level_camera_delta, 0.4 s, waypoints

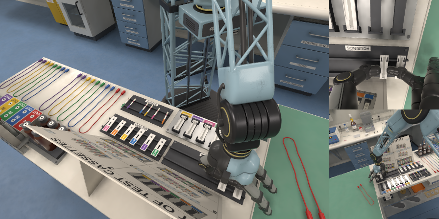R 146 547 198, 5 100 -3, 87 -5 -50, 13, tips 0 -20 158, 30 119 162, 0 16 160, -30 117 163. Camera 565, -4 75 66, 100 5 0

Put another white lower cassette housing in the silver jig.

R502484504500500500487t500502499i500501499m500497499r500500500
